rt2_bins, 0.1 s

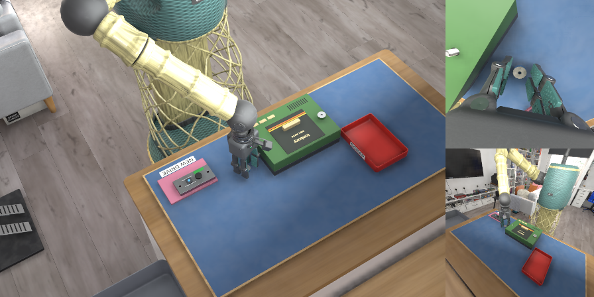R 757 -180 38, -1 0 -100, 37 -93 -1, 38. Camera 1656 -651 1429, -56 25 -79, 51 85 -9

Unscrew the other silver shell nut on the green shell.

0 129 129 143 126 127 95 168
